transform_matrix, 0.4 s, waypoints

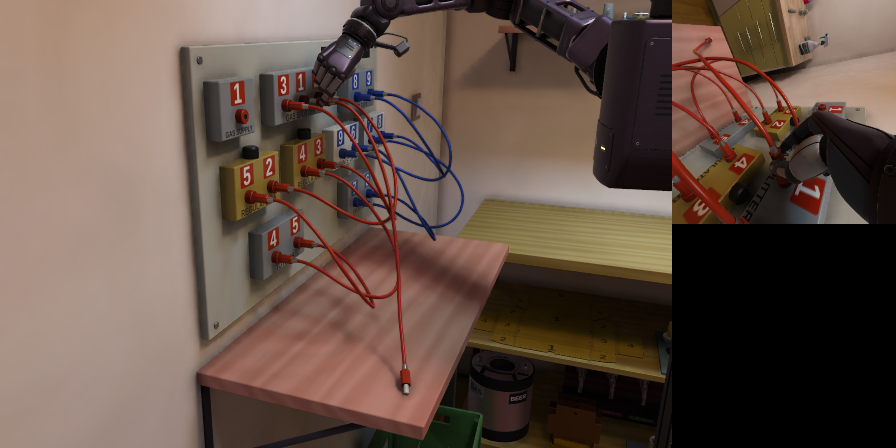R 578 -183 419, 53 -21 -82, 11 98 -17, 2, tips 14 29 104, 14 50 105, 6 38 53, -9 36 47, -18 35 43. Base. Camera 298 962 547, 21 -93 -30, -98 -22 0
matrix: -0.841 0.115 0.529 0.578 0.003 0.978 -0.208 -0.183 -0.541 -0.174 -0.823 0.419; gripper: 0.002; thumb: 0.014 0.029 0.104; index: 0.014 0.050 0.105; middle: 0.006 0.038 0.053; ring: -0.009 0.036 0.047; little: -0.018 0.035 0.043
base: 0.000 0.000 0.000

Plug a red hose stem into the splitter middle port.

matrix: -0.844 0.100 0.527 0.586 -0.009 0.979 -0.202 -0.184 -0.536 -0.175 -0.826 0.419; gripper: 0.000; thumb: 0.016 0.053 0.093; index: 0.018 0.027 0.095; middle: 0.006 0.037 0.053; ring: -0.009 0.035 0.047; little: -0.018 0.034 0.043
